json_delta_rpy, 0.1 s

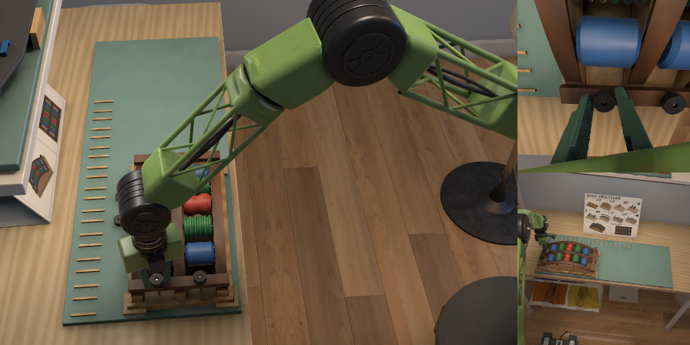R 931 310 856, 0 -1 -100, -87 -49 0, 31. Base. Camera 646 1050 2001, 8 -68 -73, -99 -13 1

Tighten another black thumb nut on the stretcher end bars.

{"arm": {"rotation": {"roll": 0.0, "pitch": 0.0, "yaw": -7.2}, "grip": 0.15}}
